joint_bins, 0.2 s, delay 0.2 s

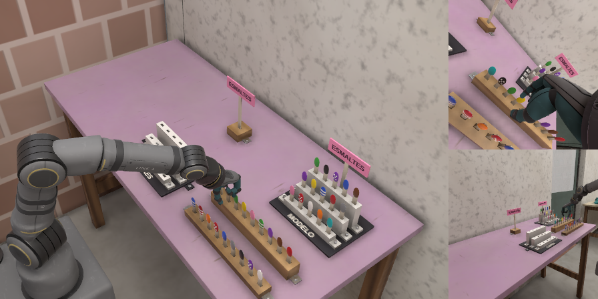R joints 64 11 46 106 9 32 -28, 505 -126 125, 0 0 -100, 100 1 0, 17, tips 13 20 105, 13 62 106, 5 36 63. Torso joints 452. Base. Camera -12 -828 1046, 44 61 -66, 81 -58 0

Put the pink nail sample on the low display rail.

122 138 123 117 122 130 130 24 128 131 128 128 125 128 128 128 128 128 128 128 128
